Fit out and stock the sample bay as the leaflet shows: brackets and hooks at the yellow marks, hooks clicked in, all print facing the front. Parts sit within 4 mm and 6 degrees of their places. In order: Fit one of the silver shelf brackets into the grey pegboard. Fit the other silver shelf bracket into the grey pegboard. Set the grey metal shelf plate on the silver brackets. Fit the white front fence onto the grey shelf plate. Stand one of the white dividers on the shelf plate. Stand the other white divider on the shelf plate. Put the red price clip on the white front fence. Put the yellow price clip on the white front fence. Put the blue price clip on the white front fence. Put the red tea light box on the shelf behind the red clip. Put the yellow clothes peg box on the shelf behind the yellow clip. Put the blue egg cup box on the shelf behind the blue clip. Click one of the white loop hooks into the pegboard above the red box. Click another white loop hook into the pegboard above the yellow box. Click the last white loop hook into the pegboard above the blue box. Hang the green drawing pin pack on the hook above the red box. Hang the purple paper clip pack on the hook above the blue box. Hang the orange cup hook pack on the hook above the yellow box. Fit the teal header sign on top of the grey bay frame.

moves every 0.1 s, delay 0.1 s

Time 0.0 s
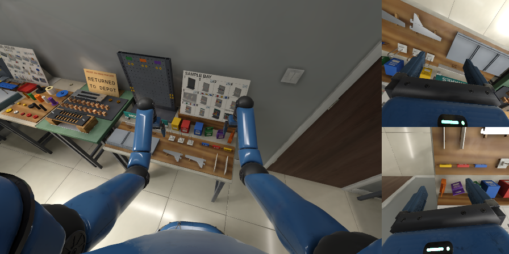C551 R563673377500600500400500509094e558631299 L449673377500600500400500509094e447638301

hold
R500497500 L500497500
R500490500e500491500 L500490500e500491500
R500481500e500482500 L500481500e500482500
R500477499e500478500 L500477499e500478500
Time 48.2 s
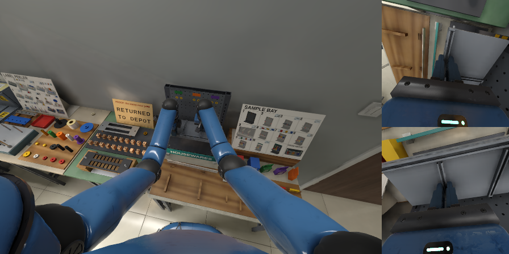C551 R520679390504599515403500522011e537625304 L476679383500600501522499597011e459634305

hold
R500499500 L501499500
R501500502 L501500501500499500500
R501501503500499501500 L502501502
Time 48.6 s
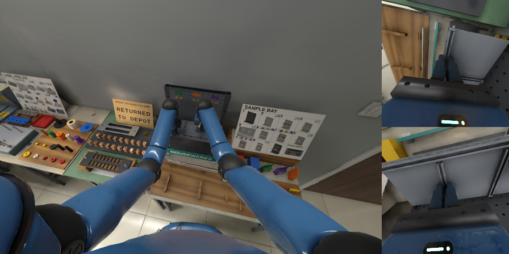C551 R520679390504599514403500522011e537625304 L476680383500600501522499597011e459634305

R501501503 L502501502
R501502501 L501503502
R500503500 L500504501
R499504499 L500504499
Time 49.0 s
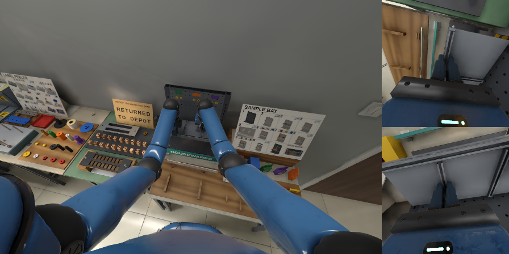C551 R520681391503599514402500522011e537624305 L477681384500600500522500598011e459633306

R500504499 L500504499
R500504499 L500504499
R500503499 L500504500
R500503499 L500503500
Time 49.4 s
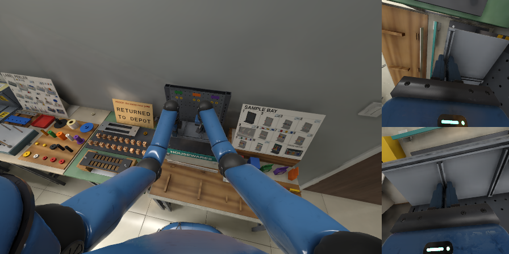C551 R520683391503599514402500522011e538624305 L477683384500600500522500598011e459633306

hold
L500499499500499500500
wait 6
R500500499500500500515 L500499499500500500515
hold
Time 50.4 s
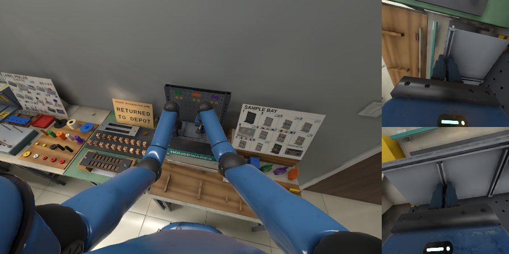C551 R520684392503599515402500522011e538624305 L477685384500600501522499598011e459633306

hold
hold
hold
hold
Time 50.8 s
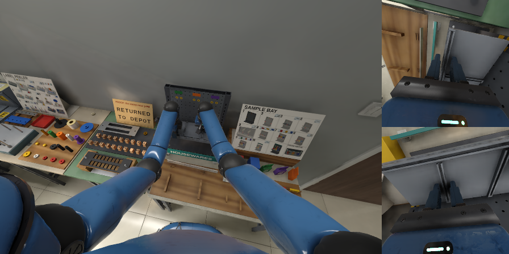C551 R520684392503599515402500522026e538624305 L477684384500600501522499598026e459633306

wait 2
R501487500 L500487500
R504475498 L500476497
R519476491499499501500 L499482483498499501500
R536485481497498502500 L498498467496499502500
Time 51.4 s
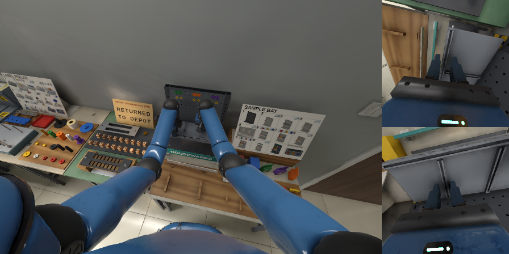C551 R521679391503599515402499522026e538624305 L477679383500600501522499598026e459633306

R545495476497498502500 L498518463
R546502473497498502500 L500534467499501501500
R545507470497497503500 L503543473500501500500
R543509469497497503500 L504546478502501499500
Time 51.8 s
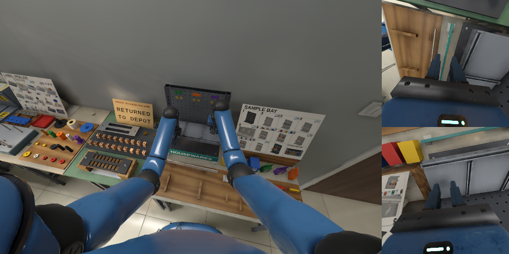C551 R538676382499599511402497519026e547633297 L476686370498600497521503598026e458641295

R541510468498497502500 L504547480502502499500
R540510466498498502500 L504544482502502499500
R539511464498498503500 L503532486
R538511464499498503500 L502520490501500499500
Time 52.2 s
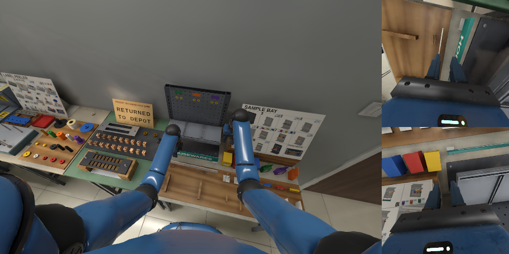C551 R556680367494600508401493515026e556642285 L478706361499600500524500597026e456646284

R538512464500498502500 L501512494
R537513464500498502500 L500508497
R536514464 L500505498
R536515465500500501500 L500503498
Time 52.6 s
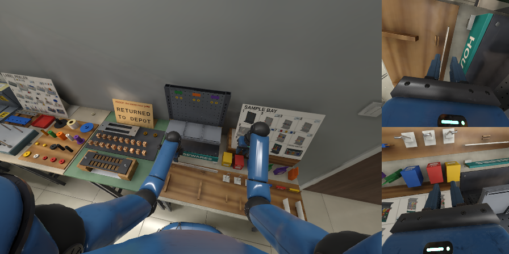C551 R573685351490599508401489512026e561648271 L478713358500600501524499597026e455648281

R536516465501500501500
R536517465502501501500
R537517465502501500500 L500500500
R537516466503502499500
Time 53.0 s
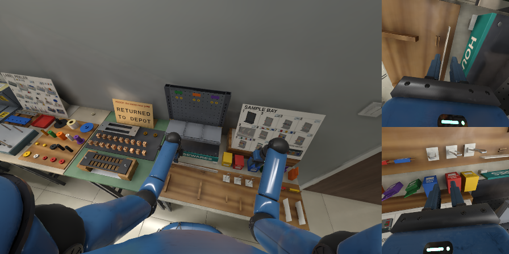C551 R588692335487599510402486512026e562651259 L478713357500600501524499597026e455648280

R537516466504502499500
R537516465504502498500
R537514464504503496500
R536513463504503496500
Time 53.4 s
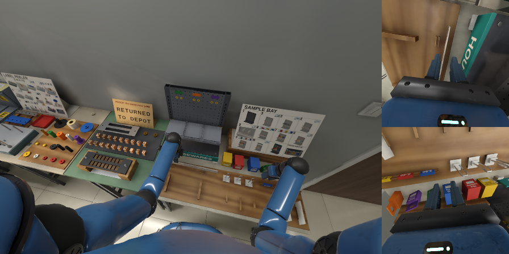C551 R605699319489598516402487513026e561653249 L478714357500600501524499597026e455648281

R535513462504503495500
R534513461503503494500
R532512459503503494500
R529511458503504493500
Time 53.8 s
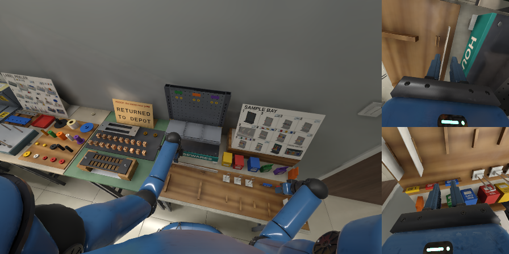C551 R620705302496597522402492517026e558653243 L478714357500600501524499597026e455648281

R523509464502503494500
R516506474500502495500
R508504486
R503501496500501499500
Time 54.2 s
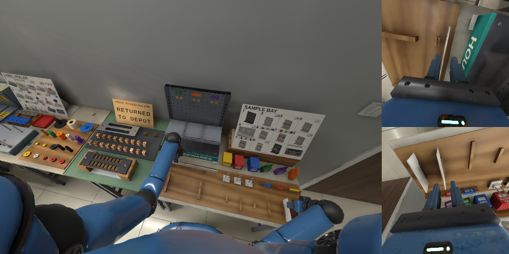C551 R630709287505597525402499521026e554653240 L478714357500600501524499597026e455648281

R501500500
hold
L500502499500501500500
L500513498
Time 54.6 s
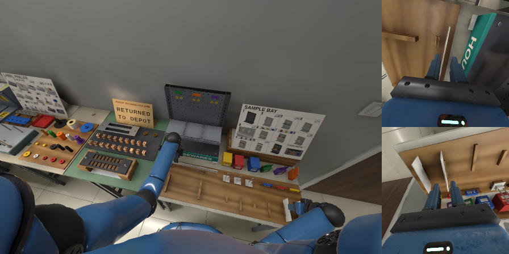C551 R630710286506597525402500522026e553653240 L478714357500600501524499597026e455648280

L500525497
L500525499
L500519500
L500510500500500499500
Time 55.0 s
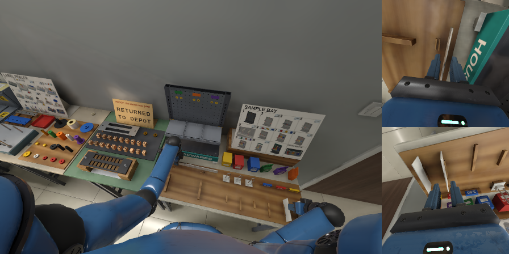C551 R630710286506597525402500522026e553653240 L478721356500600500525500597026e456647281

L500503500
L500500500500500500500
hold
L500499500500500500474
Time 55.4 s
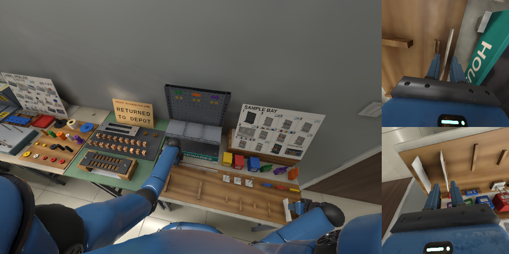C551 R630710286506597525402500522026e553653240 L478725356500600500524500597026e456647282

hold
hold
hold
hold
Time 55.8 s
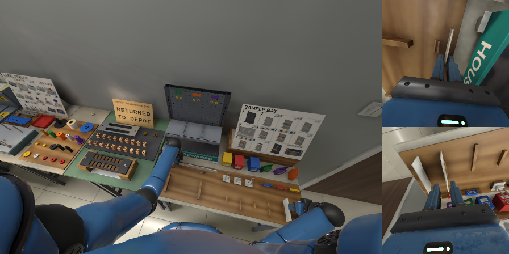C551 R630710286506597525402500522026e553653240 L478725356500600500524500597005e456647282

hold
hold
hold
L500490500
L500479500
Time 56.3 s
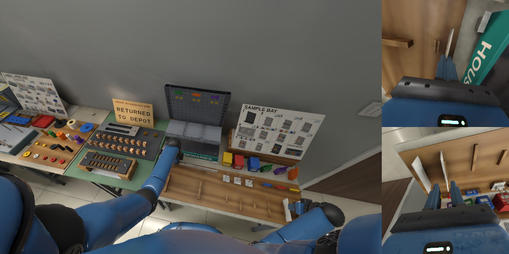C551 R630710286506597525402500522026e553653240 L478724356500600500524500597002e456647282

L500471502
L500466505
L500462513500500500500
L500460520501499500500
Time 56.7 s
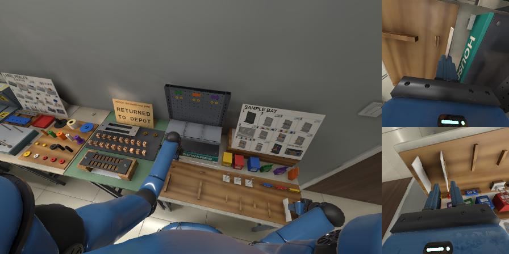C551 R630710286506597525402500522026e553653240 L478711358500600501525499597002e455648281

L501458523
L500458523501499501500
L499457521502499501500
L499456519
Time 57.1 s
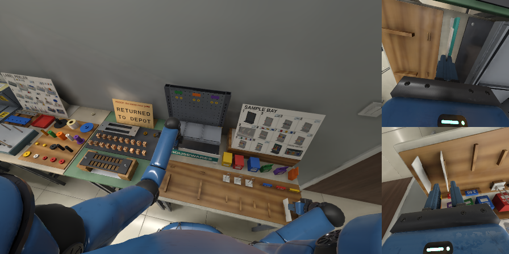C551 R630710286506597525402500522026e553653240 L478695367500600502523498597002e457644289

L500460522500499500500
L500467526499499499500
L500481524498499498500
L500494518498500497500
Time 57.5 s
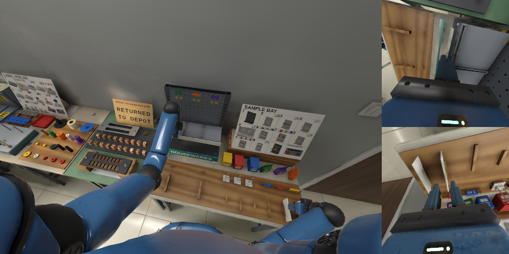C551 R630710286506597525402500522026e553653240 L478676379500600503522497598002e459637300

L501499511
L500499506500500499500
L500499503500500499500
L500499502
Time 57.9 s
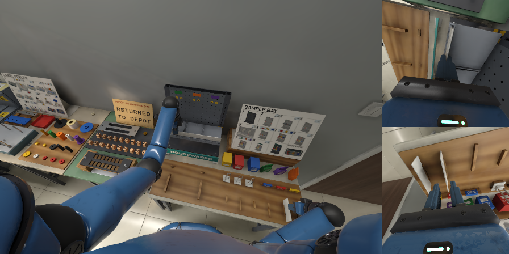C551 R630710286506597525402500522026e553653240 L479676383503600501522499598002e459633306

hold
hold
L500500501
hold
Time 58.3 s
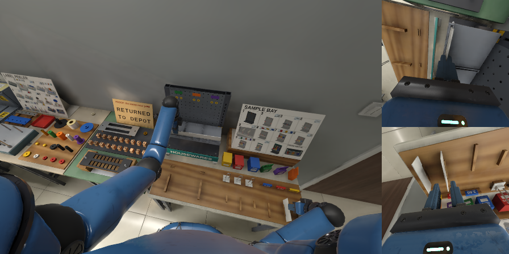C551 R630710286506597525402500522026e553653240 L479676383503600501522499598002e459633306

hold
L500499499
hold
hold
L500500500499500500500
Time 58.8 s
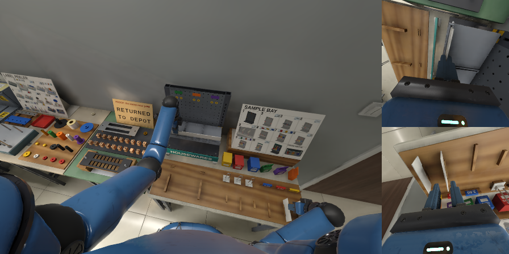C551 R630710286506597525402500522026e553653240 L479676384503600501522499598002e459633307

hold
hold
hold
L499501500
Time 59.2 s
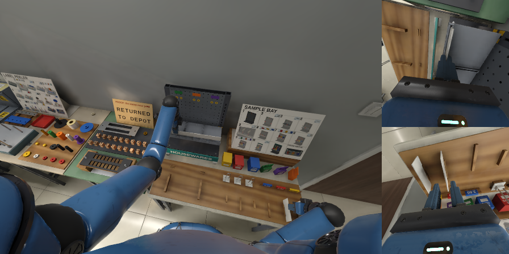C551 R630710286506597525402500522026e553653240 L479676384503600500522499598002e459632307

L499503500
L500505500
L500505500
L500505500
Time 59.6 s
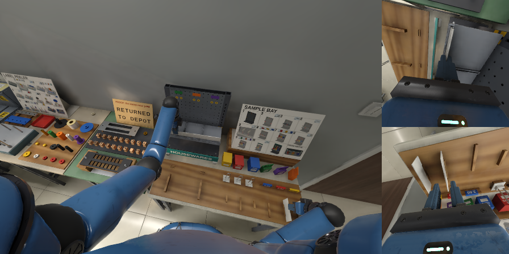C551 R630710286506597525402500522026e553653240 L478678384503600500522500598002e459632307

L500504499
L499503499
L498501500501501501500
L499502500501501502500
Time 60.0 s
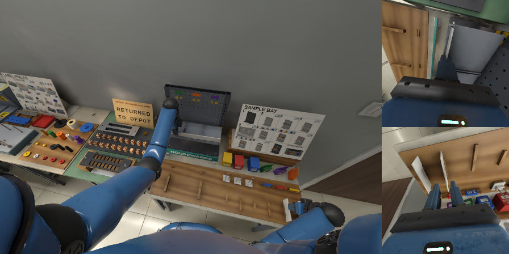C551 R630710286506597525402500522026e553653240 L478679384503600500522499598002e459633306

L500503500500500502500
hold
L501500500500501500500
hold
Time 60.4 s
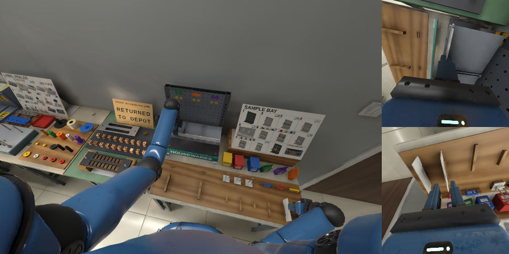C551 R630710286506597525402500522026e553653240 L478680384500600501522499597002e459633306

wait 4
L500501499
hold
hold
L500501499500500500522
hold
hold
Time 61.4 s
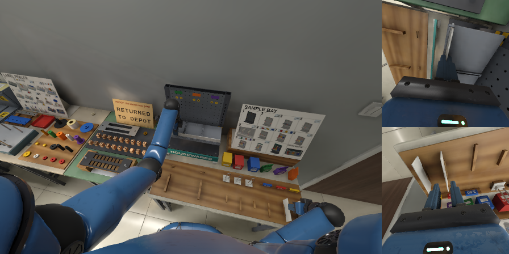C551 R630710286506597525402500522026e553653240 L478680384501600501522499597002e460633306

hold
hold
hold
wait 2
R498513499
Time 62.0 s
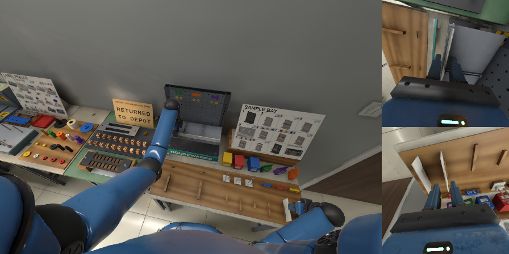C551 R630710286506597525402500522026e553653240 L478681384501600501522499597024e460633306

R497526499
R498526499
R499519499
R500510500
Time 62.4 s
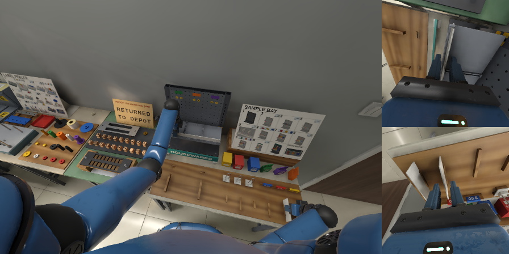C551 R630717285506597525402500522026e553653240 L478681384501600501522499597024e460633306

R500503500
hold
hold
R500500500500500500474
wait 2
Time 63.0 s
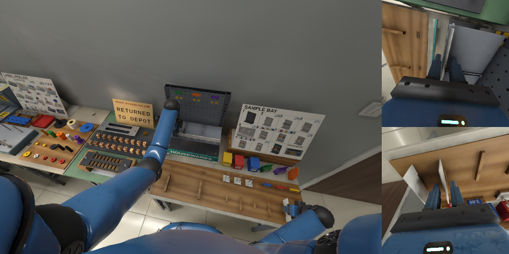C551 R630721285506597525402500522026e553653240 L478681384501600501522499597024e460633306

hold
hold
hold
hold
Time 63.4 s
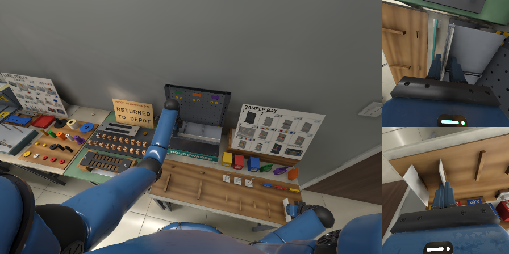C551 R630721285506597525402500522003e553653240 L478681384501600501522499597024e460633306

hold
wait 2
R500488499 L500488500
R499477501 L498476500
R494470507499499501500 L492472497500496499500
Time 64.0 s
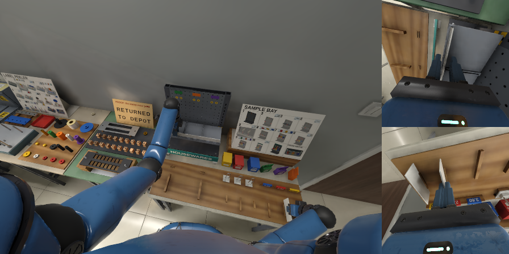C551 R630717285506597525402500522002e553653240 L478677384501600501522499597024e459633306

R487467515499498502500 L484477493501491497500
R479468524499497504500 L477490490502488495500
R472472531498496505500 L473502488502486494500
R468475534498495505500 L471509486502484493500
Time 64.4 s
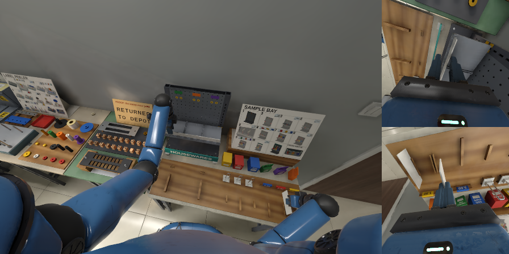C551 R623704294501597524402497519002e553653240 L470670381506600504508496600024e456635304

R466477535498495504500 L471510485502484493500
R464478534498495504500 L472509485502484493500
R463479532498496504500 L472507485502484494500
R462479531498496502500 L471506483502484494500
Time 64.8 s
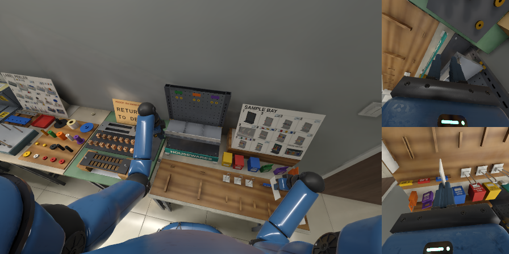C551 R608694308495598519401492512002e555653242 L458674374515598510483493598024e448642294

R461479530499496501500 L470505483502484494500
R460479529500497501500 L469504482502484494500
R460478529500497501500 L469503481502485494500
R460478529501498500500 L469503480501485494500
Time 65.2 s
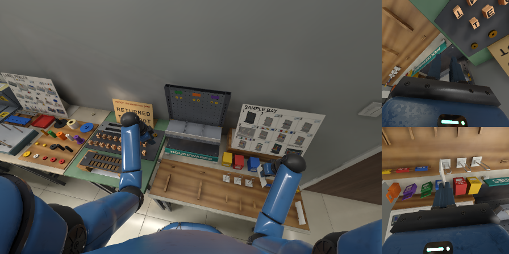C551 R591684322493598517401492507002e557653246 L444676367521596517459493591024e443647284

R460478530502498499500 L470503479501484494500
R460480530503498499500 L470503478502484494500
R461480530503499500500 L471503477502484494500
R460480531504500500500 L473503475501484494500
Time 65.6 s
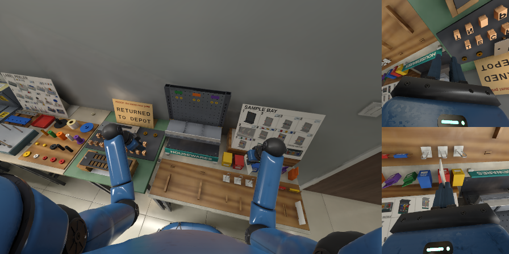C551 R574675335495598520400494504002e558652253 L431677357525593525438496578024e439650273

R460482532504501500500 L476503476501485495500
R460484532504501500500 L481502480501487496500
R460485533504501500500 L487501486501491497500
R460487534504502500500 L494501492500495498500
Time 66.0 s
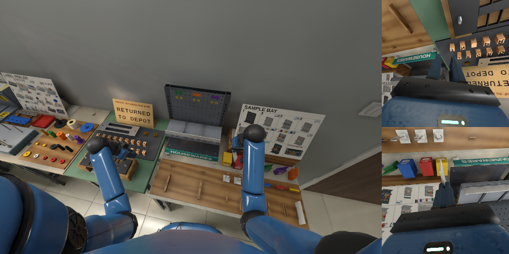C551 R556668349496597525400494505002e556650264 L421678348526591532422500563024e440652263

R461489534503502500500
R461490535502503500500
R461491535502503500500
R460492533502503500500
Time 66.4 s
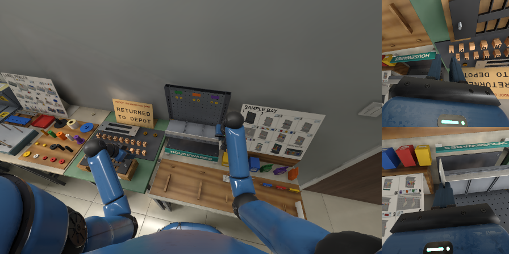C551 R539663365497596529401495509002e550646276 L420678347526591533420501561024e440653261

R460493533502504499500
R459494532501504499500
R458495531501503499500
R458495530501503499500
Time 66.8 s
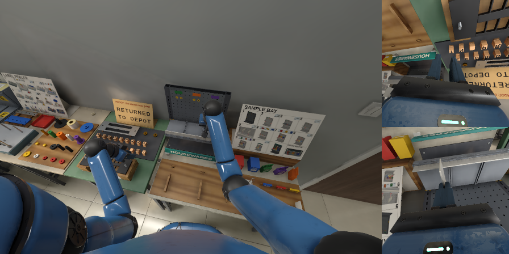C551 R523661378500595530401496514002e541638290 L420678347526591533421501561024e440653261

R457496529501504498500
R456500526501504497500
R458505523502503498500
R469514516502502499500
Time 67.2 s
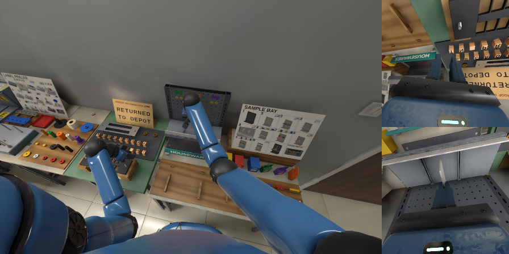C551 R502660392506595531402500520002e529625301 L420678347526591533421501561024e440653261

R482522508
R492522504500500500500
R498517502
R499511501
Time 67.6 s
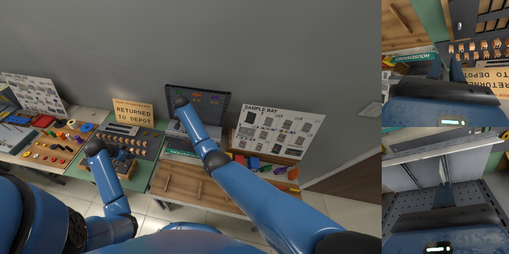C551 R494668396508595531402501522002e524619305 L420678347526591533421501561024e440653261

R499507500
R499504500
R500503500
hold
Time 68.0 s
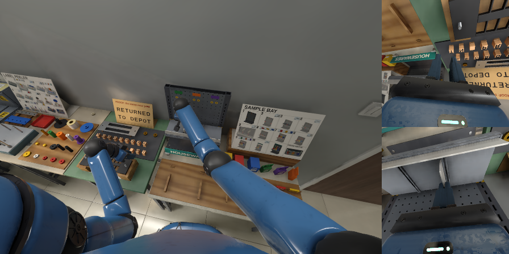C551 R494671396507595531402500522002e523618305 L420678347526591533421501561024e440653261

hold
hold
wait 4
R499500499
R497501499499500500500
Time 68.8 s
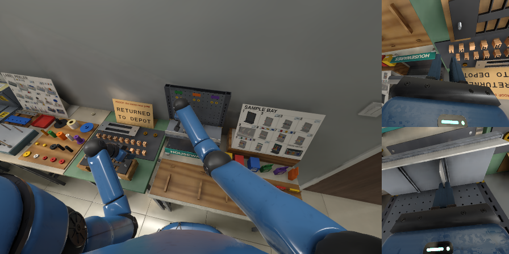C551 R494672396507595531402500522002e523618305 L420678347526591533421501561024e440653261

R495502499
R495502499499500500500
R497504499
R499505500
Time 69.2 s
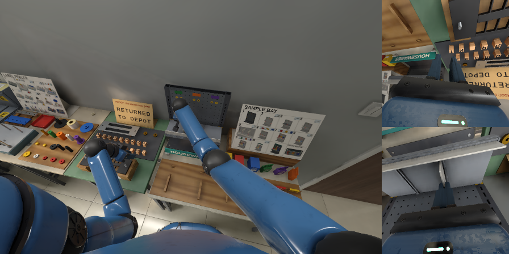C551 R492672396507595530402501522002e522617306 L420678347526591533421501561024e440653261

R500505500500500501500
R500503499
R500502498
R499502499498500500500
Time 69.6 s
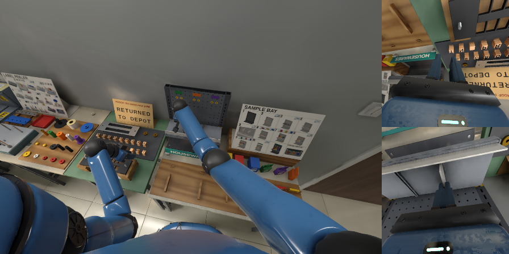C551 R492675396507595530402500522002e522617306 L420678347526591533421501561024e440653261

R500504500496500500500
R500504501495500501500
R500502501496500501500
R500501500
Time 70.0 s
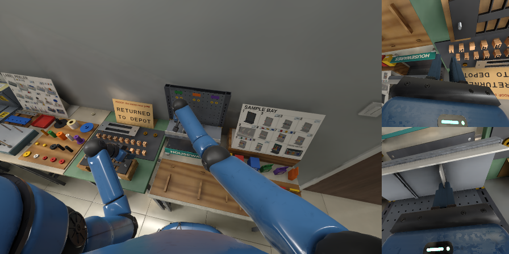C551 R492676396506597525402501522002e522613309 L420678347526591533421501561024e440653261

hold
hold
R500501499499500500522
hold
hold
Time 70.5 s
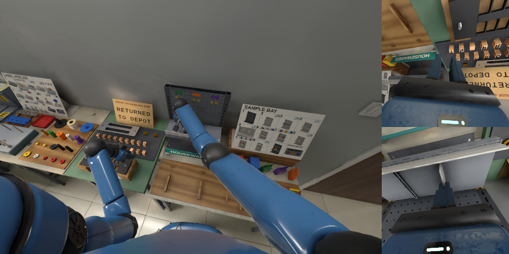C551 R492676396506597524402501522002e522612309 L420678347526591533421501561024e440653261

hold
R500500500
hold
hold
